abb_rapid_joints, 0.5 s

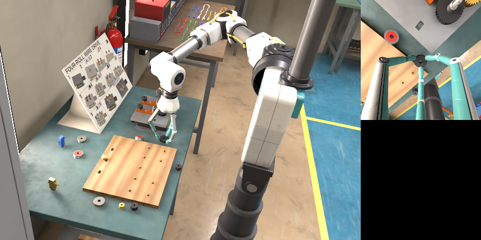R joints 89 60 -110 120 -102 72 44, 367 -212 39, 0 0 -100, -95 -31 0, 31, tips 0 -23 198, 18 10 198, -19 12 199. Torso joints 425. Camera 86 879 918, 17 -80 -57, -95 -29 12
MoveAbsJ [89.1,59.9,-110.3,120.4,-102.1,72.4,44.5], vmax, fine, tool0;
g_MoveTo 31.0;
Set_thumb [0.0,-22.5,198.2];
Set_index [17.8,10.4,197.7];
Set_middle [-19.3,11.6,198.5];
Set_torso [425.2];

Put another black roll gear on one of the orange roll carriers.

MoveAbsJ [98.5,64.8,-107.4,119.4,-92.2,79.8,31.0], vmax, fine, tool0;
g_MoveTo 16.0;
Set_thumb [0.0,-12.6,195.2];
Set_index [4.8,1.7,192.8];
Set_middle [-5.8,2.7,193.8];
